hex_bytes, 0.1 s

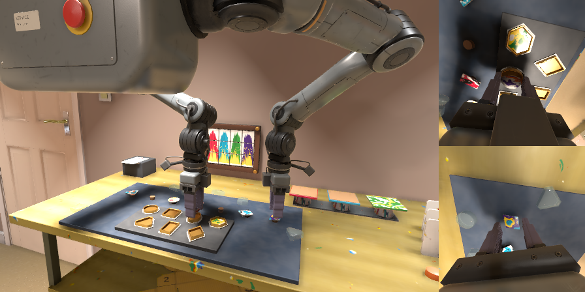R 179 335 702, 0 100 0, -2 0 -100, 44. L -68 330 685, 0 100 0, -33 0 -94, 46. Base. Camera 387, 0 20 98, 100 -2 0

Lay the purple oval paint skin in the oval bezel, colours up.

80180082D80080080088580080082680080080083F800800800
